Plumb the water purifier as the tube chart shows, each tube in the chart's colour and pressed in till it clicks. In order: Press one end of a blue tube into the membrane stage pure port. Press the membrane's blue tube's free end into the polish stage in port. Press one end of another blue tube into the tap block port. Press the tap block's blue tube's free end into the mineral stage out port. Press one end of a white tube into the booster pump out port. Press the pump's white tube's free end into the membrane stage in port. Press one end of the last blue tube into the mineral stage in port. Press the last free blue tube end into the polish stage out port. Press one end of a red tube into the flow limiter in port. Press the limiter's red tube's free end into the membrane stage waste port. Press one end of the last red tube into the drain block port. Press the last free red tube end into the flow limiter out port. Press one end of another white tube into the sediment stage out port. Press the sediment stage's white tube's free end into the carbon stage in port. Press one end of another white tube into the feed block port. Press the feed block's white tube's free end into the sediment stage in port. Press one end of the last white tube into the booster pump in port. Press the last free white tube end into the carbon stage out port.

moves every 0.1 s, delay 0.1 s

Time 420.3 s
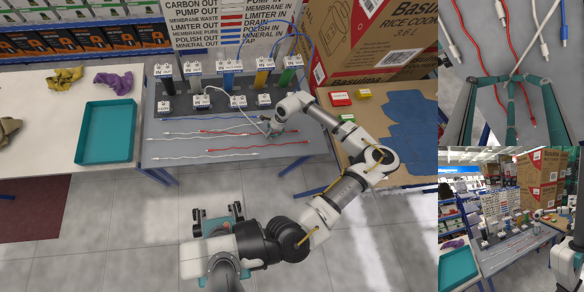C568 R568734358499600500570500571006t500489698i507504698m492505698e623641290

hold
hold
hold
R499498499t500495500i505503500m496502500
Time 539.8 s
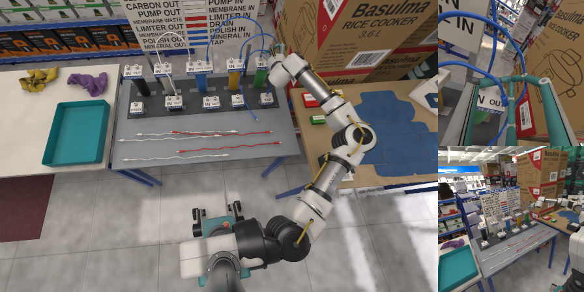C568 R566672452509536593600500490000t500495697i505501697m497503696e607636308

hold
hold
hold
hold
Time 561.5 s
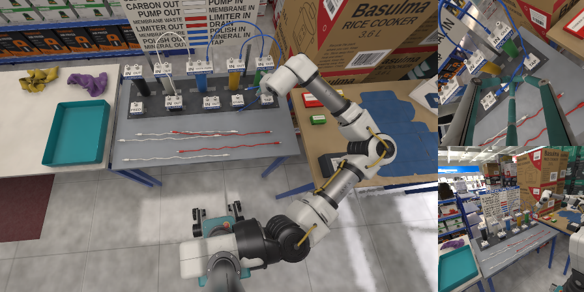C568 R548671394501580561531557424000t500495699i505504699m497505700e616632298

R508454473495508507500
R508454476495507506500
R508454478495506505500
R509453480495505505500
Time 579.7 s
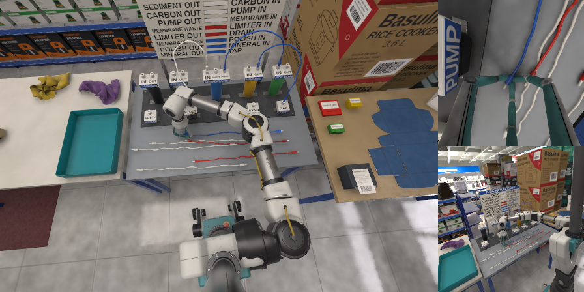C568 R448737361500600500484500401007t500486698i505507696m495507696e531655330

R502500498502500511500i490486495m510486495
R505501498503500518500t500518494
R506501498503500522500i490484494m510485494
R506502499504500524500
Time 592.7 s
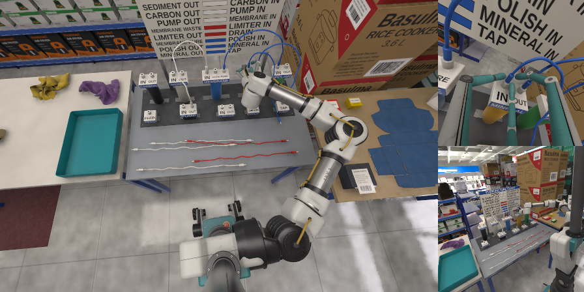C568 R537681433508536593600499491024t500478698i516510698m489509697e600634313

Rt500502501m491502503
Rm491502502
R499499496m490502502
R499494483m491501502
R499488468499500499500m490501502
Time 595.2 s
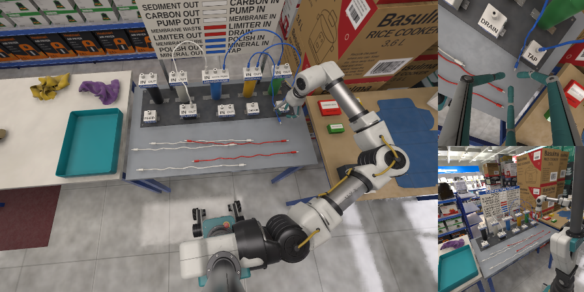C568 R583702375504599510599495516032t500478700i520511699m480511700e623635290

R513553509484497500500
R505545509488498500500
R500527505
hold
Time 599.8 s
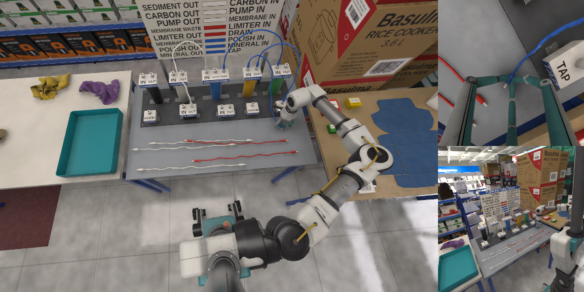C568 R586737375505600505584493554006t500488698i504507697m495507697e622645293

R494502489487487495500
R494502490487488491500
R494502492486490488500
R494503493486491487500
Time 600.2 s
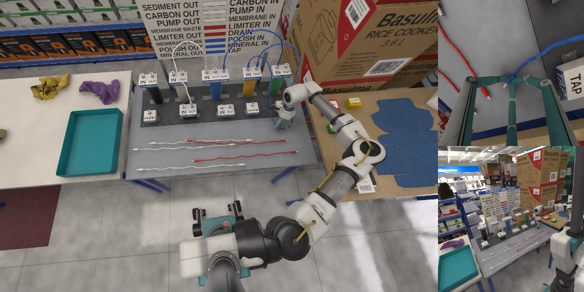C568 R585737371509599492574499567005t500489698i503508697m495507697e617644299

R495503496486494486500
R495504498485496485500i485484492
R496504499485498484500
R496505500485499484500
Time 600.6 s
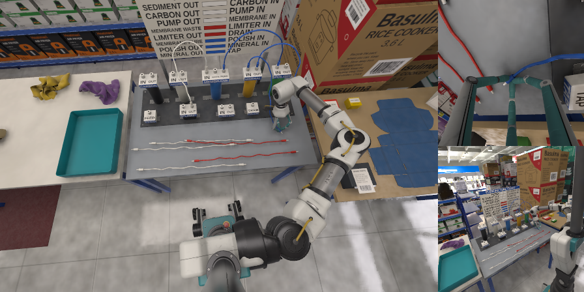C568 R585737369524594477568500573005t500489697i502508697m494507698e607644309

R496505500486500484500
R497505501487500485500
R497505500489500487500
R498504499492500490500i488483492
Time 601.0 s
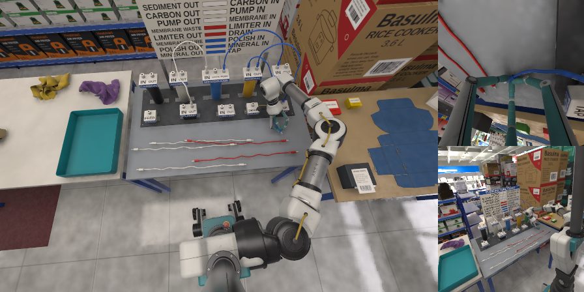C568 R585737369540584463568501573005t500489697i501508697m494506698e592646319

R499503499495500494500
hold
hold
Rt500515495i489486493m517490492
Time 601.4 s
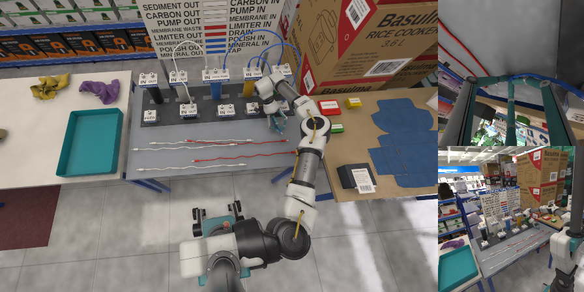C568 R585737369546577456568501573005t500489697i500508696m493504698e585649323

Rt500510498i496490497m510494496
Rt500504500i502494500m504498499
R500499499
hold
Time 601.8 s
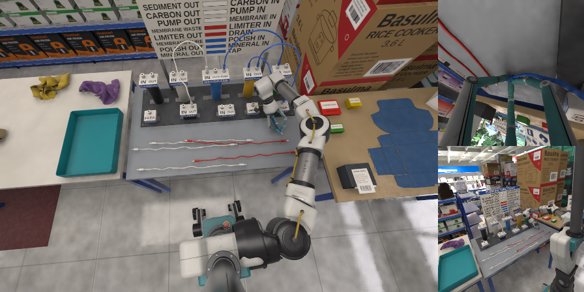C568 R585737369547577456568501573006t500489698i501508697m493504698e584649323

Rt500506498i501493499m505497498
hold
R499498499
hold
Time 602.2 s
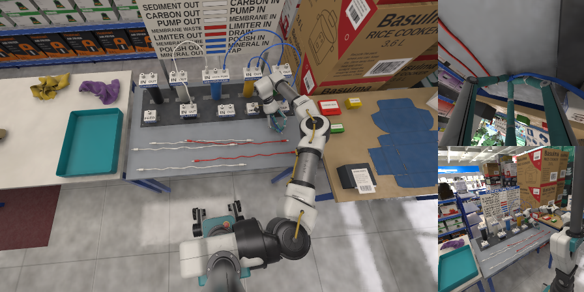C568 R585737369547577456568501573006t500489698i501508697m493503698e584648323

hold
hold
hold
Rt500503499i500497499m502499499
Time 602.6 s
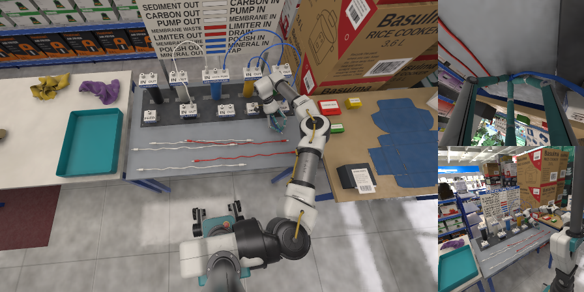C568 R585736369547577456568500573005t500489698i502508697m493503698e584648323

Rt500499500i499500500m500501500
Ri501500500m499501500
Rt500498500i502501500m498501500
R500499498t500498500i503501500m498501500
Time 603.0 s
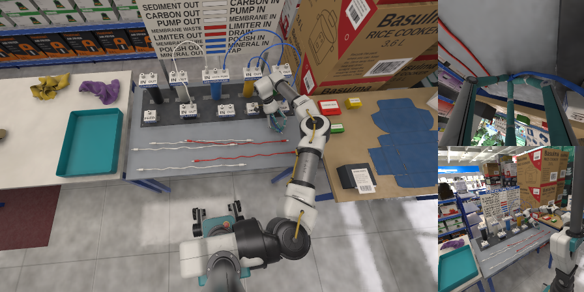C568 R585737369547577456568500573007t500487699i502509697m492503698e584648323

Rt500497500i504501500m497502500
Rt500492500i513503501m491506501
Rt500492500i517503502m491506501
Rt500494500i514501502m493505501
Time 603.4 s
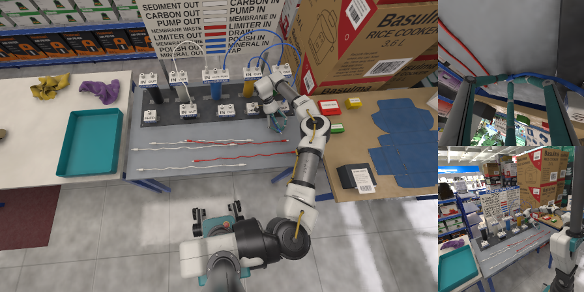C568 R585737369547577456568500573016t500483699i507511697m488506698e584648323

Rt500499501i514501504
R496496501t500500501i515501504m499501501
R492489505502501501500i516501505m499501501
R493485504506502503500i517501504
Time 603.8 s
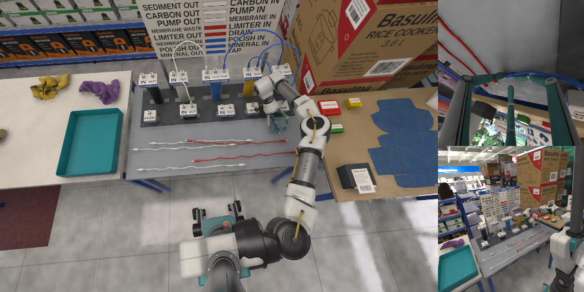C568 R585736369547577456568500573027t500478699i512511697m481511699e584648323

R499485499511504507500i514501503
R506487491515505510500i508501501
R510488487517506512500i500501500
R511490486518507512500i492500499
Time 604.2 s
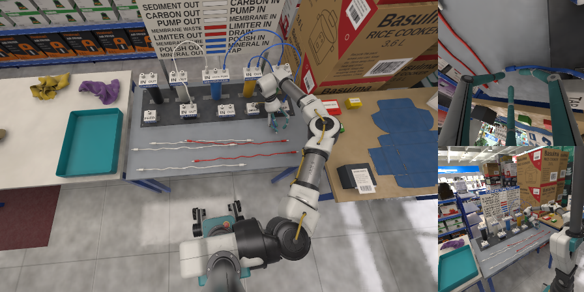C568 R584732370541584463571497571038t500478700i529512702m481511700e592644319

R511490486517508513500i491499498
R511490486517508513500i493499499
R511490486517508514500
R511491486517508514500
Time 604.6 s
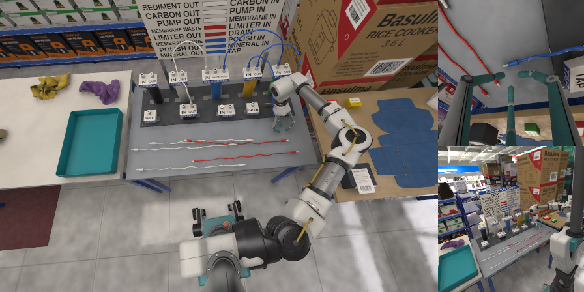C568 R586730367526594479577494564033t500478700i521511700m481511700e610641306

R511491486516508515500
R511492485515508515500
R511492486515508515500
R510493488513507513500
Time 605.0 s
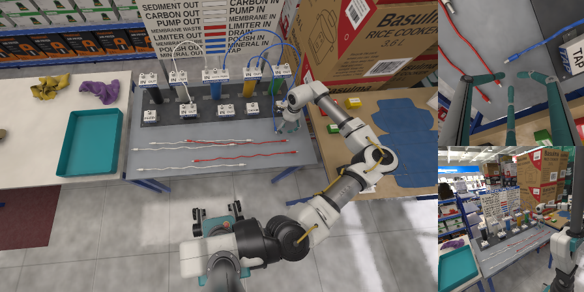C568 R589728364509600496583495555032t500478700i520511700m481511700e625643289

R507494490510505510500
R504496493506503507500
R501497496
hold
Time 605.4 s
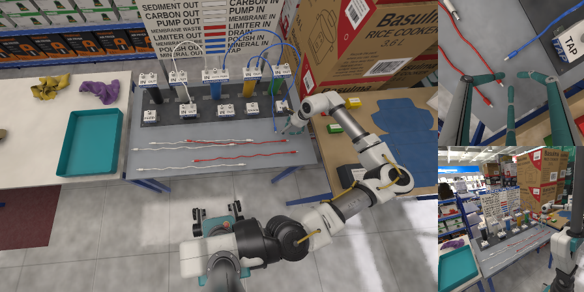C568 R591727362496600508587499549032t500478700i520511700m481511700e632645275

hold
hold
R495501503499505499500
R490504507498511499500
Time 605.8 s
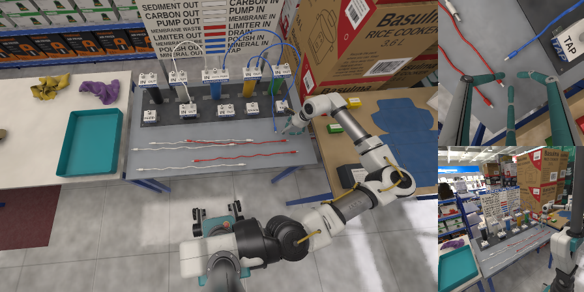C568 R591726361495599509587500549032t500478700i520511700m481511700e633645274

R485506511496516499500
R483508513496518499500
R482508514495519499500
R482508514496520498500e482496530
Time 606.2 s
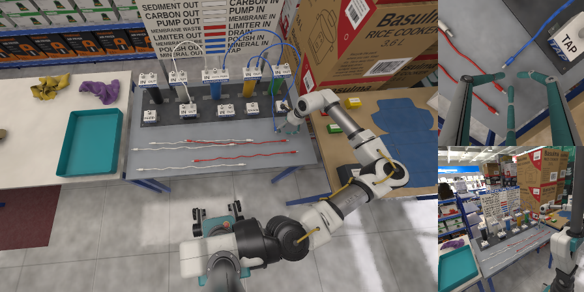C568 R586729365497600506594501533032t500478700i520511700m481511700e630645280

R482509514496520498500
R483510513496519498500
R487515509497513499500
R492519505499508499500
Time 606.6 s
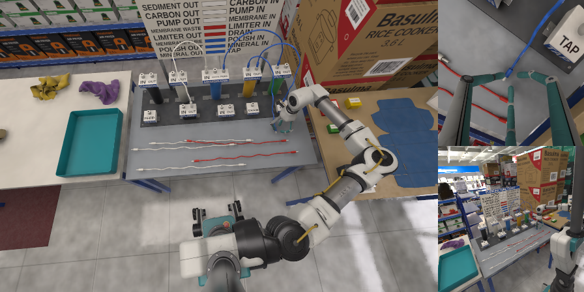C568 R581733369500600501599500511032t500478700i520511700m481511700e624644290

R497515501
hold
R499501499
hold
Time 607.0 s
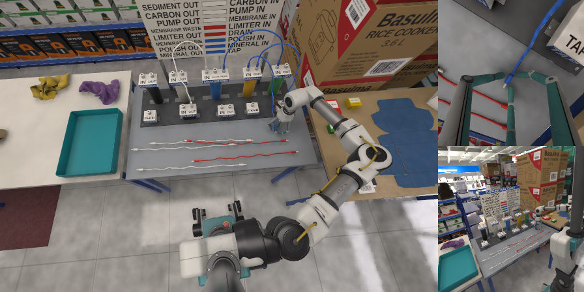C568 R580737370500600500600500507032t500478700i519511700m481511700e622645293

Ri500500499
hold
Rt500505500i495497500m505497500
Ri497498500
Rt500505500i497498500
Rt500505500i496497500m504497500
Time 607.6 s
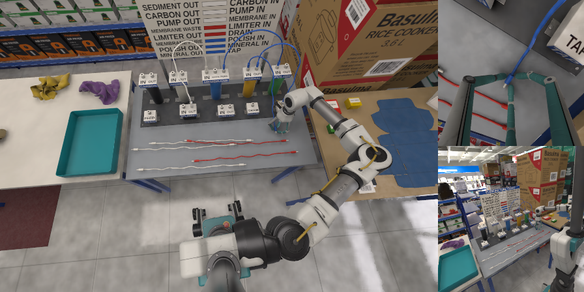C568 R580737370500600500600500507024t500482700i516509699m484509699e622645293

Rt500505500m504497500
Rt500505500i496498500m504498500
Rt500504499i496498499m504498499
Rt500511496i487492495m512493495
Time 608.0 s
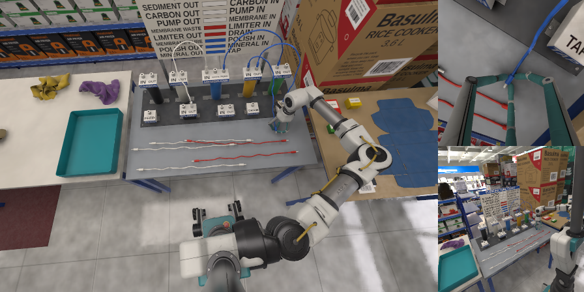C568 R580737370500600500600500507017t500485700i513508700m487508700e622645293

Rt500518493i479487491m520488491
Rt500520492i478484489m520486490
R500500500496499499500t500522492i486485492m514485493
R499501501490499499500t500520493i488484493m512485494
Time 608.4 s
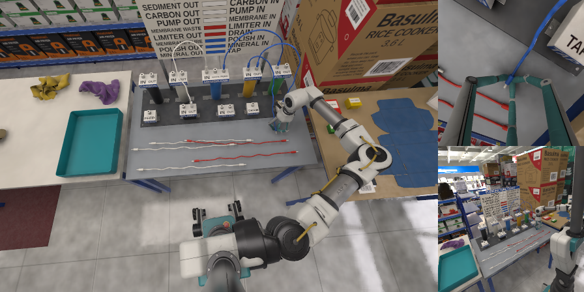C568 R580737370500600500600500507007t500487699i505507697m495507697e622645293

R499501503484498498500m511484494
R499502503480497498500i489483493m511483493
R498502502479496497500
R498503501479495497500t500520492i490482493m510483493
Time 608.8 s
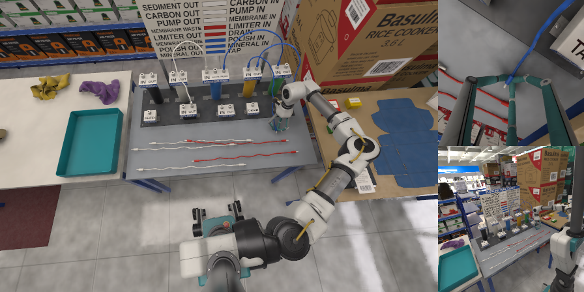C568 R580737371502598483600500509006t500487699i505506697m495506697e615645301

R498503499479493496500
R498504498479491496500
R497504497479490495500i491482493m509483494
R497504496479488495500
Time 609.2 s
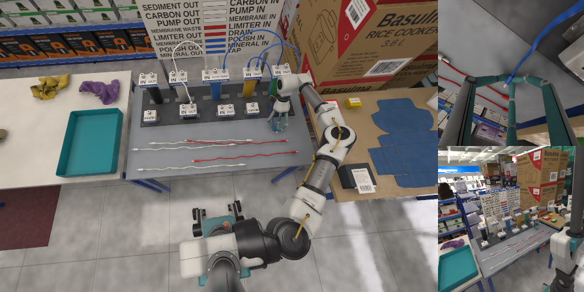C568 R581737370507591460599500517006t500486699i505506697m495506697e602648313

R497504495482489495500i492482494m508483494
hold
R499502496t500522492i494482494m507483494
hold
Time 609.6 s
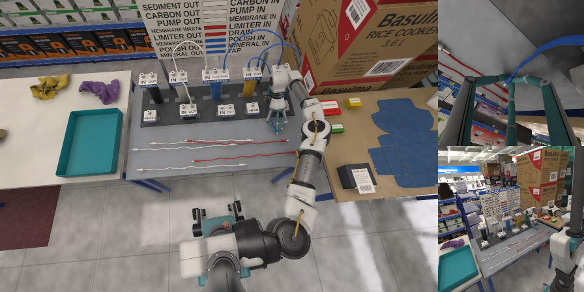C568 R581737368515582446596500527006t500486699i504505697m494505697e587653322

Ri496482495m507483495
hold
R500498497t500530488i491479493m511480492
R500483496505500499500t500540481i480472485m523473484
R500464496511501499500t500542479i478471484m524472483
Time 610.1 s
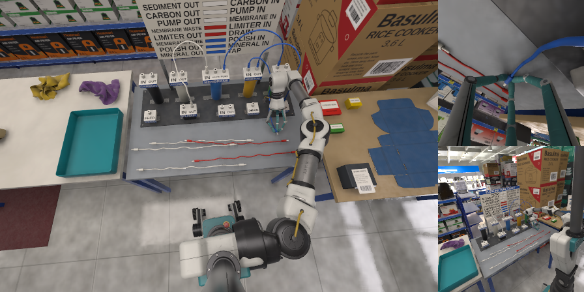C568 R581737368516582445596500528006t500486699i504505697m494505697e586653322

R500445498518502499500t500538482e543457476
R500437502522503499500i479471484
R500441509524503499500
R501447514524503500500i480471484m521472484
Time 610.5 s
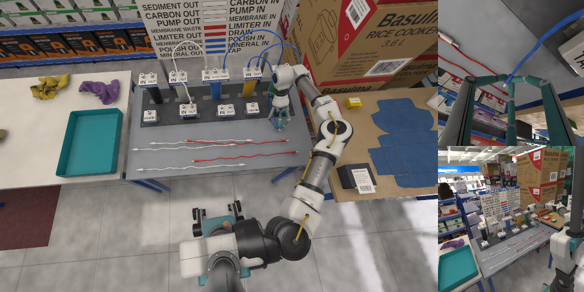C568 R581724369517590459596494526005t500485699i504504697m495504697e598641315

R502453519524503500500
R502455521525503501500i481471484m520472484
R502457522525504501500
R503457522525504501500i482470485m519472485
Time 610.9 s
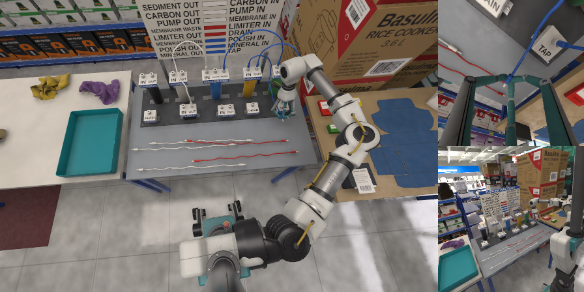C568 R582709377516598485597487520004t500485699i504504697m496504697e608632306

R503458521525503501500
R503458521525503501500i483470485m518472486
R502459521526503501500e518492477
R502459522526503502500i483471485m517472486
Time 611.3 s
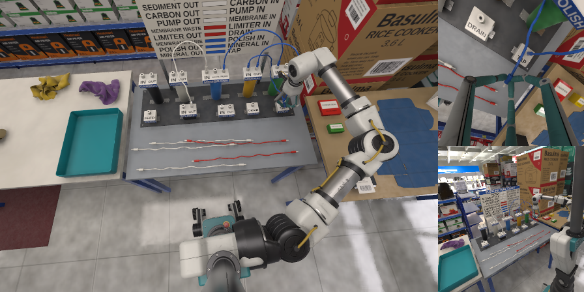C568 R583695386515598513598484512004t500484699i505503697m496503696e615629298

R502459522526503502500
R502460522525503503500
R502460523525503503500
R503462523525502503500
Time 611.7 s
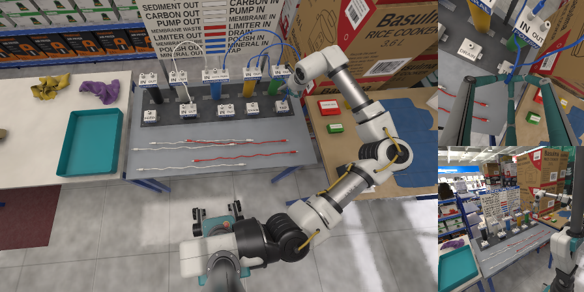C568 R584682396514590540599484503004t500484699i505503697m496503696e620627292

R503466526526502503500
R503471527525502503500t500540481m515472487
R502481520518501503500
R500489511
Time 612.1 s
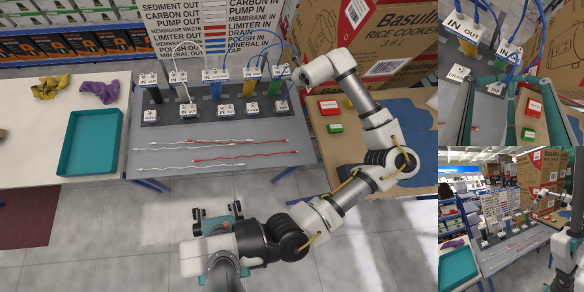C568 R585670407512576564599487496004t500484699i505503697m496503696e624629287

hold
hold
hold
hold
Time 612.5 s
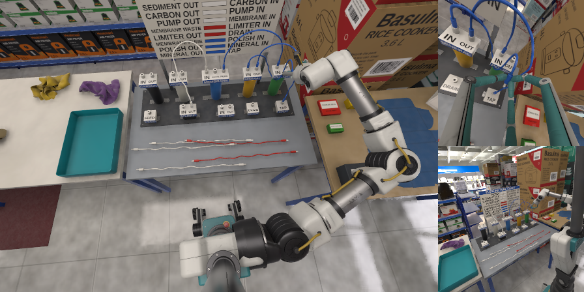C568 R585667410511571570599489495005t500484699i505503697m496503696e625630286

R501498513508501501500t500543479i479470483m519471485
R502497529516502502500t500544478i478470482m520470484
R504501544522502504500
R504504551525501504500e497510509
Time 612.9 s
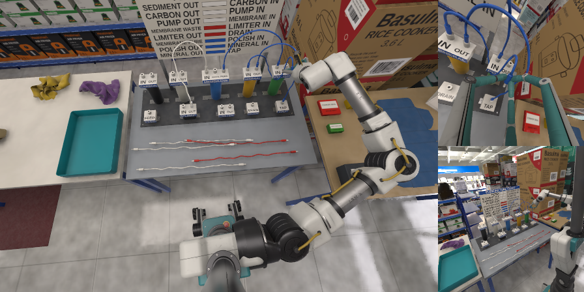C568 R586666416512564576599491492004t500484699i505503697m496503696e625630286

R505508553525501505500
R504509550524500504500
R502513536517500503500t500542481i461478474m537478475
R500516520511499502500
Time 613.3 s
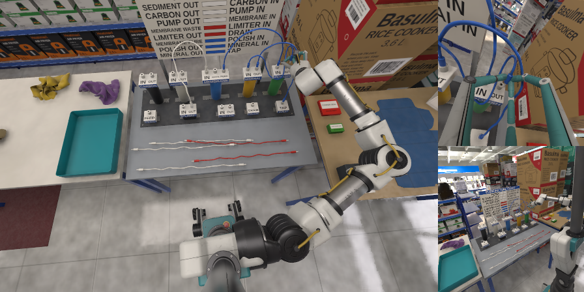C568 R588668434510542590599499490004t500484699i505503697m496503696e623633289

R499512507
hold
hold
hold
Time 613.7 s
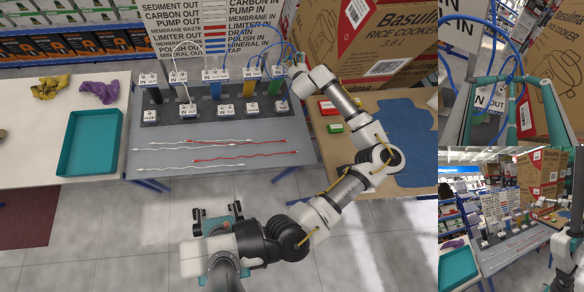C568 R588671438509536593600501490004t500486698i504505697m497505696e622636291

hold
R499503498504501500500
R499507498509501501500
R499510497513502502500
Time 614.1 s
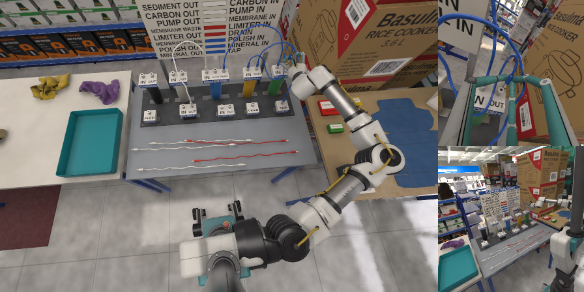C568 R588672438509534594599501490004t500486698i504505697m497505696e623636291

R499510497514501502500
R498510497511501502500
R498510498
R498508501
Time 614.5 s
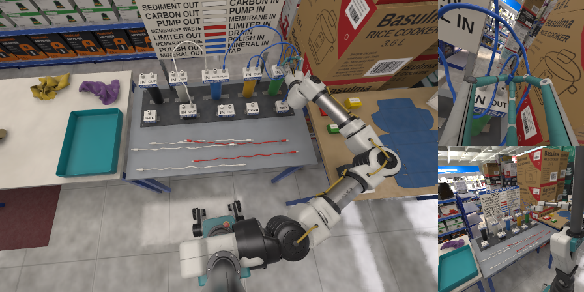C568 R588675438510521597599505489004t500486698i504505697m497505696e624642290

R499506502
R499505501
R499504499
hold
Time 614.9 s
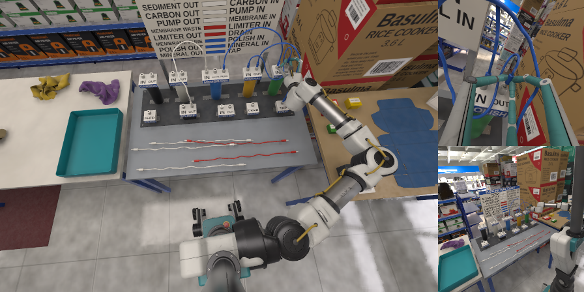C568 R588677439510520598599505489004t500486698i504505697m497505696e624643290

hold
hold
hold
R500501499499500500500
R500504499494500500500
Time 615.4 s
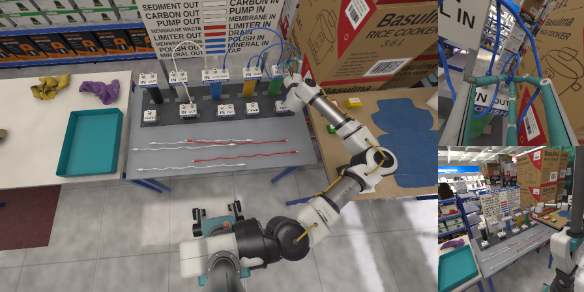C568 R588678439510519598599505489004t500486698i504505697m497505696e624644291

R501507499489500501500
R501510499487500501500e496487504
R501511500488500501500
R501514499491500500500
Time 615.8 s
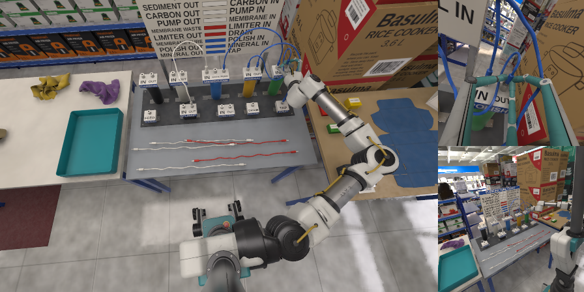C568 R588680439510529595599505488004t500486698i504505697m498505696e623642292

R501516499493500500500
R501516499
hold
Rt500539482
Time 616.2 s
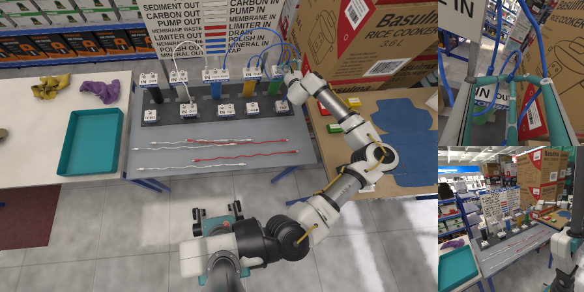C568 R588682440509534594599505488005t500487698i506505697m500505695e623640294

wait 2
R501506499
R501503499
R501499499
R501496499
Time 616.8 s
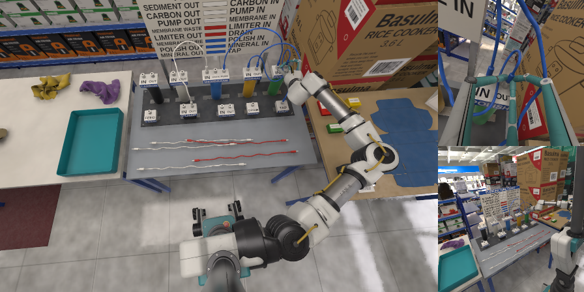C568 R588682440509535593599505488005t500487698i506505697m500505695e623640294

R501495499
hold
hold
hold
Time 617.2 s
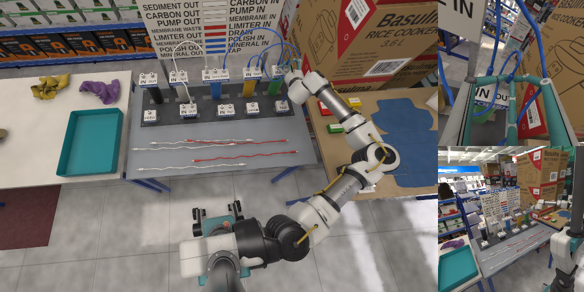C568 R588681439509536593599505488004t500486698i505505697m499505695e622639292

Rt500535484i465478478m530478480
Rt500519493i483488491m512488493
R500497499t500499500i506501501m490501502
Rt500492501i514506502m482506504
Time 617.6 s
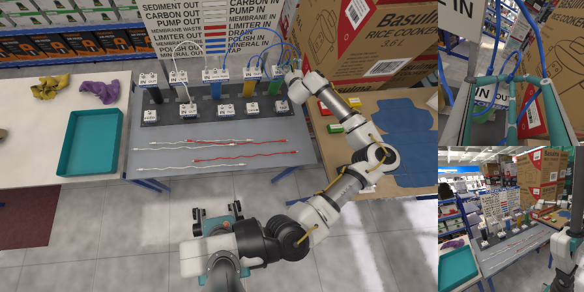C568 R588681438509536593599505488006t500486698i505506697m498505696e622639292

Rt500491501i516506502
Rt500492501i515506502m485505503
Rt500498501i509504502m489503502
Rt500501500m488503501
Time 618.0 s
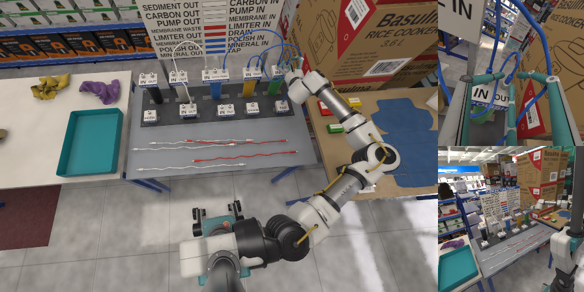C568 R588681439509536593599505488030t500476700i520512699m486510699e622639292

R499498491m488503502
R498493479i501500500m488503502
R496489463499501502500i500499500m488502502
R495485448496502505500i499499500m490501501
